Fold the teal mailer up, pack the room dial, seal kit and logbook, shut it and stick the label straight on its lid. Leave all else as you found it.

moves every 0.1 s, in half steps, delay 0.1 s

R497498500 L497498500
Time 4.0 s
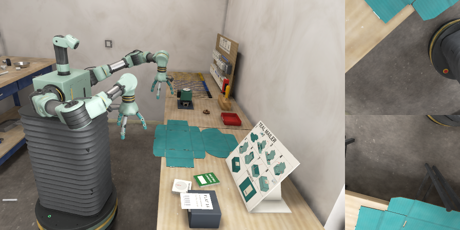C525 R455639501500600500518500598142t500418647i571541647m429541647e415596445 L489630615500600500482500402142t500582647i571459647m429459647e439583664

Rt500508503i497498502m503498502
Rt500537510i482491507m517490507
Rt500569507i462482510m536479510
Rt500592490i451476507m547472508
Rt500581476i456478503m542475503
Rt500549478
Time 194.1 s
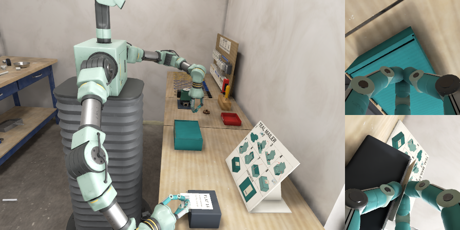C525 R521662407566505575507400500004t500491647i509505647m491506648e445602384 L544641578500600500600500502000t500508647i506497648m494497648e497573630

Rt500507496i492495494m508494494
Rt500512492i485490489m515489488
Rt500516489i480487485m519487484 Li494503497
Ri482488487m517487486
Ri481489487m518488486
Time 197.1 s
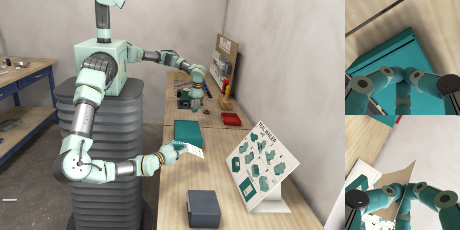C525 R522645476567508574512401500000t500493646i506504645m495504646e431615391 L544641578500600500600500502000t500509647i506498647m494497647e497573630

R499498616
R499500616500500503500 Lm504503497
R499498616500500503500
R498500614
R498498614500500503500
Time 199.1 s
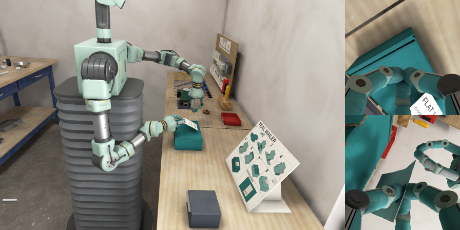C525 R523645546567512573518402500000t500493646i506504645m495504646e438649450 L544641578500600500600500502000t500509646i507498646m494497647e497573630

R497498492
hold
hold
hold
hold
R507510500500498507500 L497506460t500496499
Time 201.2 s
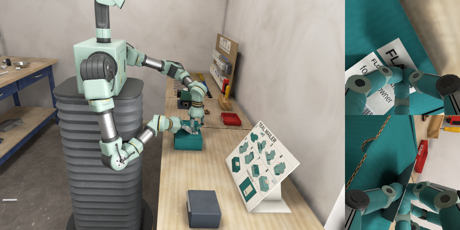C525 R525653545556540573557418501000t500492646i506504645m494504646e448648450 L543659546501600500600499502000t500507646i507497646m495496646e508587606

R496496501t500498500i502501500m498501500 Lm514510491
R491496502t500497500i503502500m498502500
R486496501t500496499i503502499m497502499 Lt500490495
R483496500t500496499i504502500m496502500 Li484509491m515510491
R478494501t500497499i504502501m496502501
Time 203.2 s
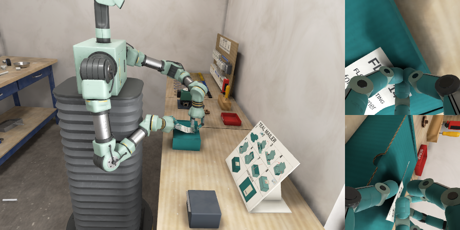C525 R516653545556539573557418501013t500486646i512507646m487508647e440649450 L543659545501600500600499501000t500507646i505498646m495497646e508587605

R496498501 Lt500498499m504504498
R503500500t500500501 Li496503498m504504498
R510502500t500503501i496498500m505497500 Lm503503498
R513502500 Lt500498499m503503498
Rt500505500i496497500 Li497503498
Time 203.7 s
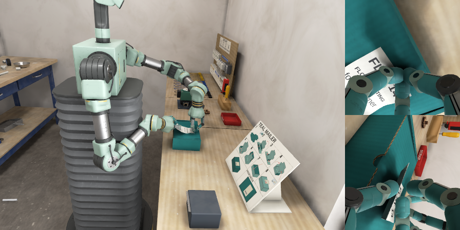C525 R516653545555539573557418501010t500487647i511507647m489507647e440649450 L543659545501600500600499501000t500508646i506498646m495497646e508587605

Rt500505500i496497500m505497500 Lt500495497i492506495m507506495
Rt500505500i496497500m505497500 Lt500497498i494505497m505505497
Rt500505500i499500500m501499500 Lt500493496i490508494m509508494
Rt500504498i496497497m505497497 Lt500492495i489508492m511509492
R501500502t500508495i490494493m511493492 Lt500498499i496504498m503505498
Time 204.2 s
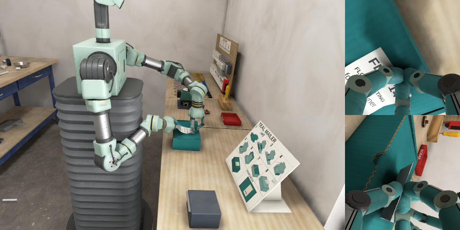C525 R516653545555540573557418501001t500492648i508505647m493505648e441649450 L543659545501600500600499501000t500508645i506498645m495497645e508587605

Rt500512492i484489489m516489488 Lt500500499i499503499m501503499
Rt500513492i484490489m516490488 Lm500503500
Rm515490489 Lt500496498i495505497m505505497
Lt500492496i490508493m509508493
Rm515490490
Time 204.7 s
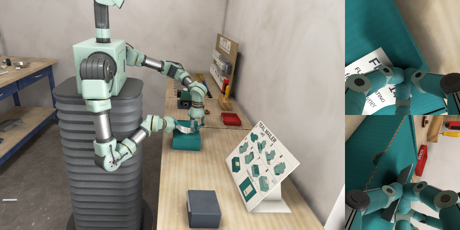C525 R517653545555540573557418501000t500493646i506504646m495504646e441649450 L543659545501600500600499501000t500509644i506498644m495498644e508588605

R503500500 Li491508493
Lm508508494
Lt500496498i495505496m505506496
R501498502 Lt500499500i498503499m501504499
Lt500495497i493506495m506507495
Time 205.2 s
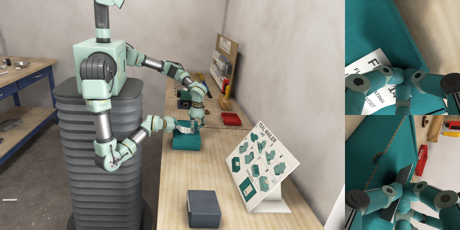C525 R517653545555540573558418501000t500493646i506504646m495504646e441649450 L543659545501600500600499501000t500508643i506499643m495498643e508588605

Lt500494497i492506494m507507494
hold
Lt500495497i492506495
Li492506495
hold
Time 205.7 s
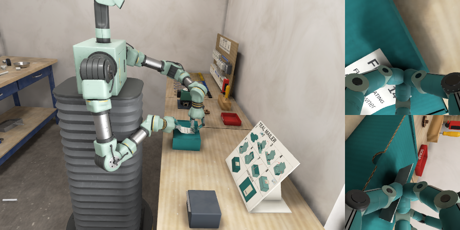C525 R517653545555540573558418501000t500493646i506504646m495503646e441649450 L543660545501600500600499501000t500508642i506498642m494498642e508588605

Li492505496
hold
hold
Ri486490490
hold
Li491504496
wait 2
Lt500500501i497500500m501503500
Lt500502502i500498502m498501502
Lt500501501i499499501m500502501
Lt500497499i494502498m505505498
Lt500495498i491503496m508507495
hold
Lt500499500i496500500m502504499
Lt500498500i495500499m503504499
Lt500496498i492502496m506506496
Lt500502502i500497502m499502502
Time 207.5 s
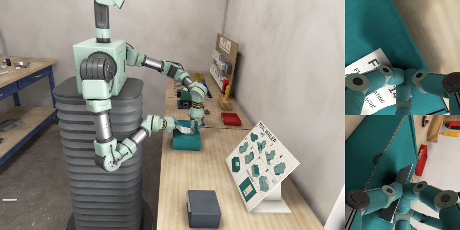C525 R517653545555540573558418501000t500493646i506504646m495503646e441649450 L543660545501600500600499501000t500509642i506499643m494498643e508588605

Lt500501501i498498501m500503501
Li499498502m499502502
Rt501513492i486489490m514490490 Lt500498499i494501498m504505498
Lt500494498i491503496m508507495
Lt500497499i495501498m504505498
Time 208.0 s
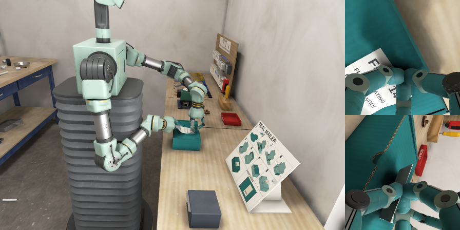C525 R517653545555540573558418501000t500492646i506504646m495503646e441649450 L543660545501600500600499501000t500509643i506499643m494498643e508588605

Lt500499500i496500500m502504499
Lt500495498i492503496m507506496
Lt500494497i491503495m508507495
hold
hold
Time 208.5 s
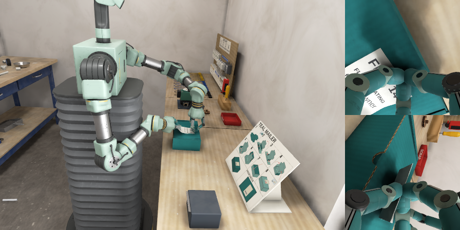C525 R517653545555540573558418501000t500492646i506503646m495503646e441649450 L543660545501600500600499501000t500509643i506499643m494498643e508588605

Lm507507495
Lt500495498i491504496
hold
hold
hold
hold
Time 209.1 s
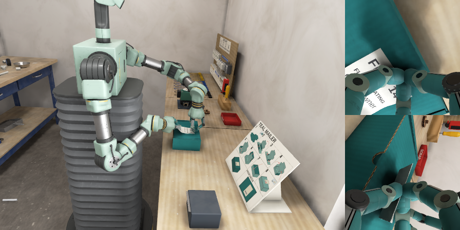C525 R517653545555540573557418501000t500492646i506503646m495503646e441649450 L543660546501600500600499501000t500509642i506499643m494498643e508588605

hold
hold
hold
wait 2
Li492505495
Rt501514492i487489490
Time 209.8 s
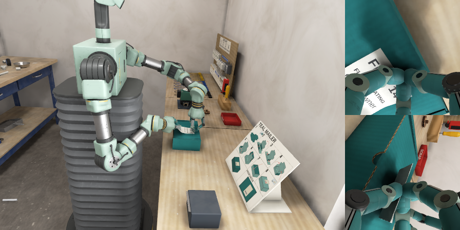C525 R517653545555540573558418501000t500492646i506503646m495503646e441649450 L543660546501600500600499501000t500509642i506499643m494498643e508588605

hold
hold
hold
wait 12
Li492506495
hold
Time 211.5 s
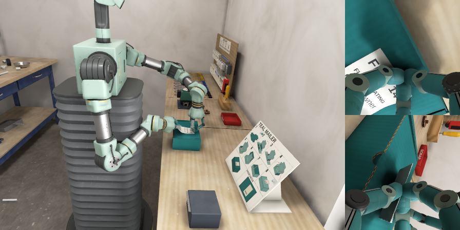C525 R517653545555540573558418501000t500492646i506503646m495503646e441649450 L543660545501600500600499501000t500509642i506499642m495498642e508588605

hold
hold
Rt501514492i487488491m513491491
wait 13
L495502506
L495486506
L494472512
L494462522t500499500i499501500m501502500
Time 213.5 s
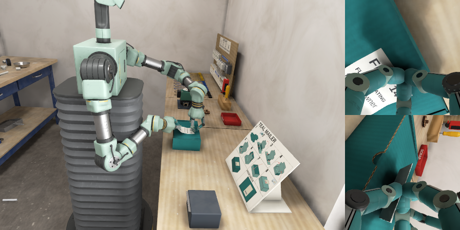C525 R517653545555540573558418501000t500492646i506503646m495503646e441649450 L543659546501600500600499501000t500510643i506499643m494499643e508587605

L489464558t500510503i510494504m490496504
L483474598t500508502i508495503m492497503
L479492628i505496503
L477508632t500503500m498498501
L483520600t500501501i499499501
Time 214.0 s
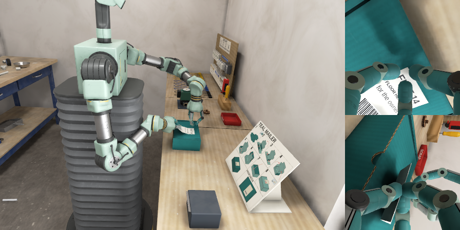C525 R517653545555540573557418501000t500492646i506503646m495503646e441649450 L541654560501600500600499502014t500518646i514495646m487496646e503583618

R499496498 L490526557i498500500m501499501
R500488497 L496524521t500505501i497501500m498497501
R502478496t501514492i487489490m512491492 L498522504t500504500i496501500m499497500
R506466498 L499514498t500503500i496501500
R509460498 Lt500502500i496501500
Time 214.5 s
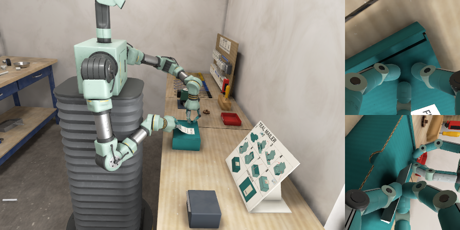C525 R517652545555540573558418501000t500492646i506503646m495503646e442649450 L539659573500600500600500502016t500521646i511495647m486494647e497584627

R510456497499500496500t501515492 Lt500502501i496502500
R513458498500500490500t501515492m512490491 Li496502500
R512460499500500480500t501515492 Li496502500
R509464498500500470500t501515491 Li499500500
R504474499500500460500t501515491 Lt500497499i495502497m506503497
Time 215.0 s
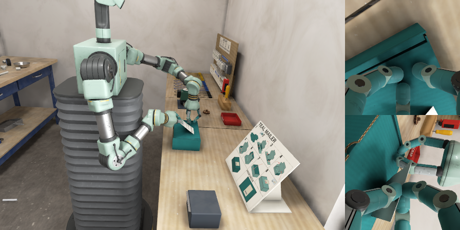C525 R520644545557537573553415501000t500492647i506503646m495503646e445648451 L539659573501600500600499502014t500521646i507497646m486492646e497584627

R500484497499500456500t501515491 Lt500493498i490505494m511506495
R499492498500500457500t501515491 Lt500491497i488507492m514508493
R496496498501500464500t501515491 Lt500492497
R494498499500500477500t501515491 Li491503494
Rt501515491 Lt500496499i491502495
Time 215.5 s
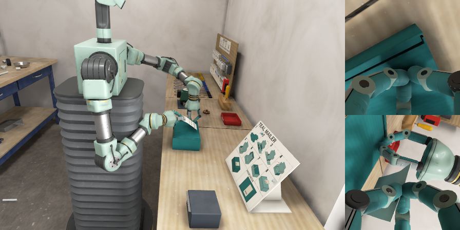C525 R521640545565519573527404501000t500492646i506503646m495503646e440649449 L540659573501600500600499502001t500515643i502502643m492497643e497584627

Rt501515491
R499498498t501515491
Rt501515491 Lt500496499
Rt501515491m511490491 Li490503495m510503496
Rt501515491
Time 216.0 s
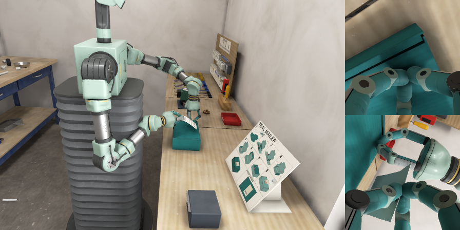C525 R520640545566516573523403501000t500492646i506503646m495503646e439649449 L540659573501600500600499501001t500514643i502502643m492497644e497584627

Rt501515491 Lm510504495
R498496497t501515491m511490492 Lt500495498
Rt501515491 Li489503494m511504494
Rt501515491
Rt501515491
Rt501515491
Rt501515491
Rt501515491
Rt501515491e509498496
Rt501515491e518496487
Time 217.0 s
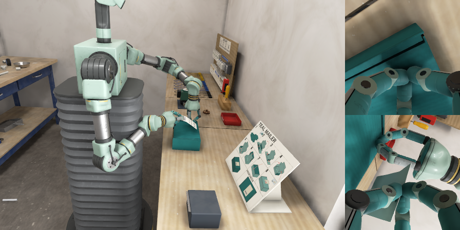C525 R520640545566516573523403501000t500492646i506503646m495503646e439649449 L540659573501600500600499501001t500514644i502502644m492498644e497584627

Rt501515491e526494481
R497504500502500499500t501515491 L494498499
R496518501505498496500t501515491 L494486499
R495532504506498495500t501515491 L495470494
R494544502505498494500t501515491 L502454476
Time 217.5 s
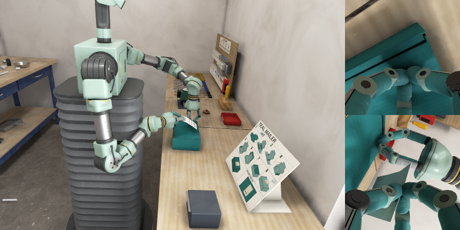C525 R520641545566515574522402500000t500492646i506503646m495503646e441648446 L539659573500600500600500501001t500514644i502502644m492498644e497584627

R494544499504500502500t501515491 L506450451t500495498
R496536498502500513500t501515491 L508460431
R498520497502500516500t502515491e515498494 L505476446
Rt502515491m510489492 L503488470
Rt502515491
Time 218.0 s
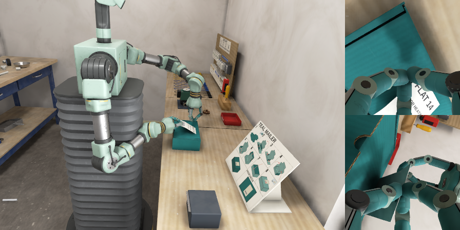C525 R520649545565516574527404498000t500492646i506503646m494503646e439648446 L541651564500600500600500501001t500514644i502502644m492498644e502581622

Rt502515491 Lt500498499i493501496m507502497
Rt502515491 Lt500503501i499498500m501498500
Rt502515491 Lt500505502i503496502m497496502
Rt502515491i486490490 Lt500500502m501499502
Rt502515491
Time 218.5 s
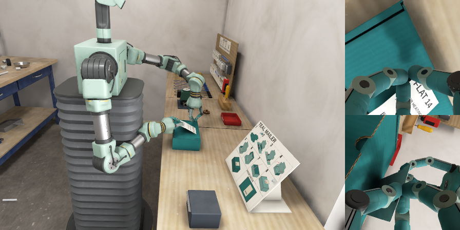C525 R520649546565517574527404498000t500492646i506503646m494503646e440648445 L541651564500600500600500501005t500517645i504500645m490495646e502580621

R499502498499500506500t502515491 L501494484i500499501
R497506500500500513500t502515491 L501490464t500496501m504502500
R499510498500500533500t502515491 L501494434t500496500m505502499
R500512497501500552500t502515491 L497502410t500495500i498500500m505502499
R500510497500500550500t502515491 L494516412t500494500
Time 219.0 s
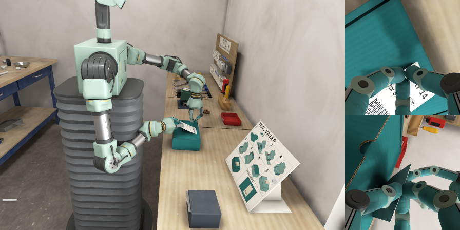C525 R520651546563524574538407498000t500492646i506503646m494503646e441648445 L541650557500600500600500501002t500512647i506498647m492496648e504580618

Rt502515491 L493528430m504502499
Rt502515491 L493534460t500494500
Rt502515491 L494532482t500496498i494502497m506503497
R497496502t502515491 L495530496t500495497i493504496m508505496
Rt502515491 L496528501m508504496
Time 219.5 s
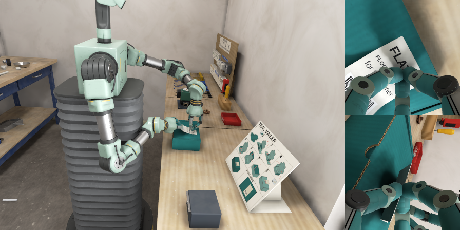C525 R520653545557535574554416498000t500492646i506503646m494503646e447647445 L541657546500600500600500501000t500508648i506497648m493496648e508585607

Rt502515491 L498526501t500495497m508504496
R499498498501500502500t501514492i488491491m509491493 L500530500m507504496
Rt501506497i494496497m504496498 L500530500
Rt500499500i501500500m499500500 L498530501t500491496i487506493m512507493
Rt500498500i502501500m499501500 Lt500488494i483509490m516510490
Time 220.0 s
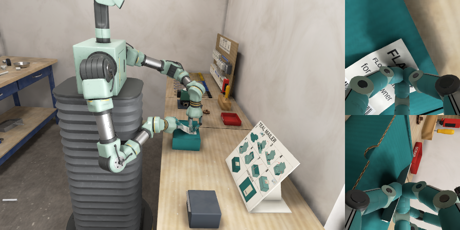C525 R520652545557535574554416498000t500492647i506503646m494504647e447647445 L540659546501600500600499502000t500508647i506497647m494496647e508587607

Rt500497500i503502500m498501500
Rt500497500i503502500m497502500
Rt500495500i504503500m494503500
Rt500495499i504503500
Rt500495499
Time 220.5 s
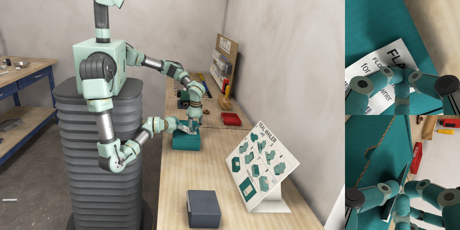C525 R520652545557535574554416498009t500486647i510506646m490506647e447647445 L541659546501600500600499502000t500507646i506497647m495496647e508587607

hold
hold
hold
R496498501t500501500
R494498499t500502500
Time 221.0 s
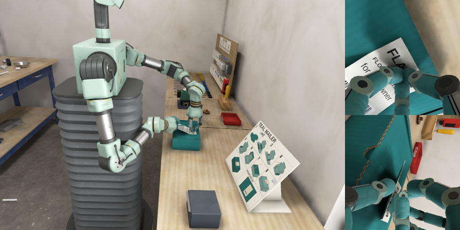C525 R520652545557535574554416497016t500482646i513507646m487507647e447647445 L541659546501600500600499502000t500507646i506497647m495496647e508587606

R493498500
R490498500t500502500
R488498501t500502499
R486498501t500502499
R486496501t500502499 Li484509490
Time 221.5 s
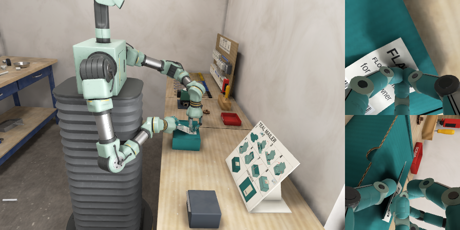C525 R519653545558535574554416498015t500483647i513507646m487507647e446647445 L541659546501600500600499502000t500507646i506497647m495496647e508587606

R487498500
R492500499
R494500499
R493500500
R493498500
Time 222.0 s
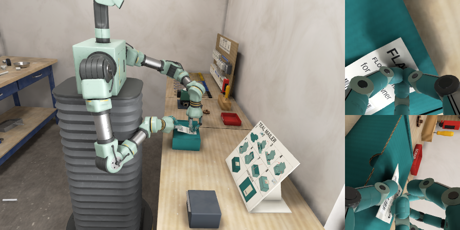C525 R516652545557535574555416497014t500485646i513507646m487507647e444648445 L541659546501600500600499502000t500507646i506497647m495496647e508587606

hold
hold
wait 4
R503500500
hold
hold
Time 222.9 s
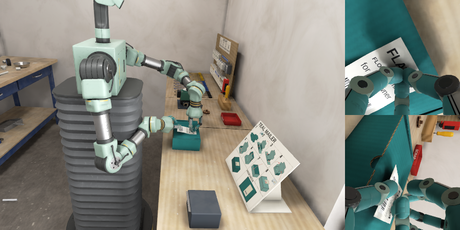C525 R515652546557535574555416497014t500485646i513507646m487507647e443648445 L541659546501600500600499502000t500507646i506497647m495496647e508587606

hold
R482490483 L497510502
R466480465 L495492504
R462468436 L485476506501504502500
R471458414t500495501i504503501m496503500 L471464512500506500500
R490452397t500487501i512507501m489507500 L452470509500506500500t500488494
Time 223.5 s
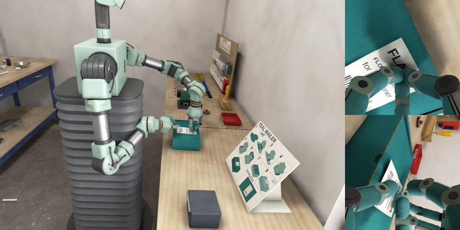C525 R512650541557535574555416497014t500485646i513507646m487507647e440647441 L540658546500600500600500501000t500507647i506498647m495497647e508586607

R510450390t500479500i518511500m482511500 L442492506
R532452386t500477500i521512500m479512500 L453520500
R545454386 L476540501
R550456387t500491500 L493538500
R548456394 L497526500t500491495i487507492m513508492
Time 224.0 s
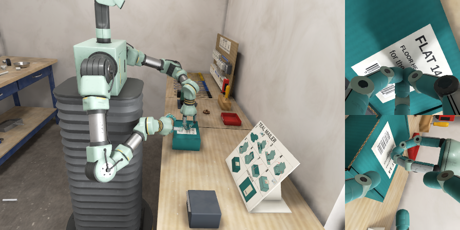C525 R514641518557535574555416498062t500460647i533519647m467519647e443637418 L532658547500600500600500498000t500507647i506498647m495497647e506587611

R534468425 L496504501t500494497i489505495m509506495
R518482461 L494490502t500490494i485508491m514509491
L484476502t500488494i483508490m516509490
L468468501
L451474502
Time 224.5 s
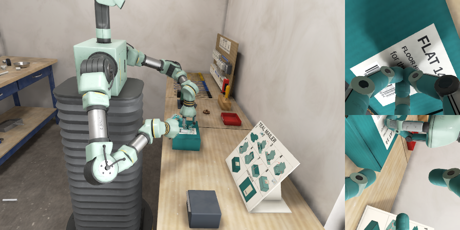C525 R521635504557535574555416497070t500457647i537521647m463521647e448625403 L531658547500600500600500498000t500508647i506498647m495497647e505587612

L441492502
L454518502
L473536500
L490538500
Lt500491495i486507492m513508492
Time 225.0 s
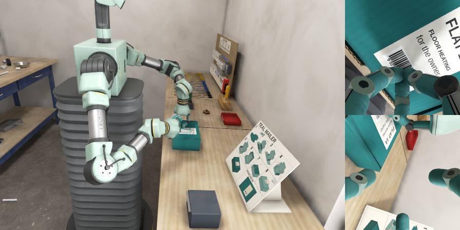C525 R521635504557535574555416497070t500457647i537521647m463521647e448625403 L522658547500600500600500499000t500507647i506498647m495497647e504588614

L498500501t500493496i489505494m509506494
L498478504t500492496i488506493m511507493
L494454515t500503499i499499498m500500498
L490428530t500519501i520487501m480488501
L482416549t500537501i534479500m466480500
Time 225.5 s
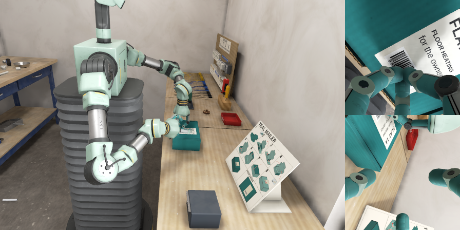C525 R521635504557535574555416497070t500457647i537521647m463521647e448625403 L522657548500600500600500499000t500508647i506498647m494497647e504587615

L475414564t500532500i531481500m468482500
L472414573t500523499i522487499m477487499
R497498500 L472414576t500510498
L475414576i505497499m495497499
L476420571
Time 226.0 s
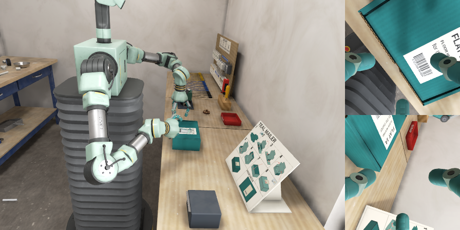C525 R521635504557535574555416497070t500457647i537521647m463521647e448625403 L518639560501600500600499498075t500546647i539477647m460477647e498575628

L481442552
hold
hold
hold
hold
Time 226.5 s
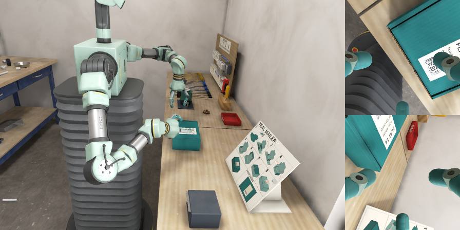C525 R521635504557535574555416498070t500457647i537521647m463521647e448625403 L514629570500600500600500498080t500548646i542476647m458476647e492568637

hold
hold
R494496502 L496498498
L498498497
hold
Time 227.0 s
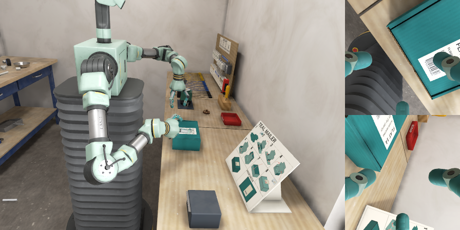C525 R521635504557535574555416498070t500457647i537521647m463521647e448625403 L514629570500600500600500498080t500548646i542476647m458476647e492568636

R497498500
hold
hold
hold
hold
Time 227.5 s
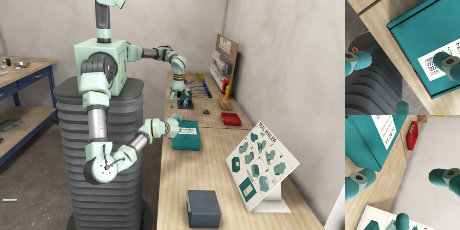C525 R521635504557535574555416497070t500457647i537521647m463521647e448625403 L515629570500600500600500498080t500548646i542476647m458476647e492568636

hold
hold
hold
hold
hold
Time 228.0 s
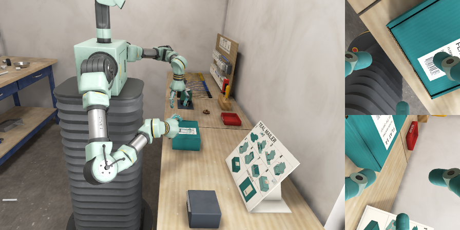C525 R521635504557535574555416497070t500457647i537521647m463521647e448625403 L515629570500600500600500498080t500548646i542476647m458476647e492568636

done
